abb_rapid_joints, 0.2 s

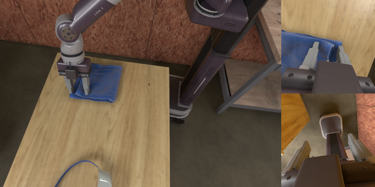R joints -35 16 -2 114 0 52 35, 351 13 1246, 0 0 -100, 0 -100 0, 94. L joints 38 66 10 46 -22 52 71, 478 603 1048, -8 30 -95, 99 12 -5, 45. Torso joints 890. Camera 268 916 1635, -1 -51 -86, -98 -17 12
T_ROB_R: MoveAbsJ [-34.6,16.2,-2.2,114.3,0.0,51.7,34.7], vmax, fine, tool0;
T_ROB_R: g_MoveTo 94.0;
T_ROB_L: MoveAbsJ [38.4,66.3,10.3,46.0,-21.6,51.9,70.6], vmax, fine, tool0;
T_ROB_L: g_MoveTo 45.0;
Set_torso [889.5];

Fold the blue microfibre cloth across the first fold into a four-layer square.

T_ROB_R: MoveAbsJ [-34.7,16.3,-2.2,114.2,0.0,51.8,34.7], vmax, fine, tool0;
T_ROB_L: MoveAbsJ [38.8,64.5,11.7,48.1,-22.0,50.4,71.0], vmax, fine, tool0;
T_ROB_L: g_MoveTo 35.1;
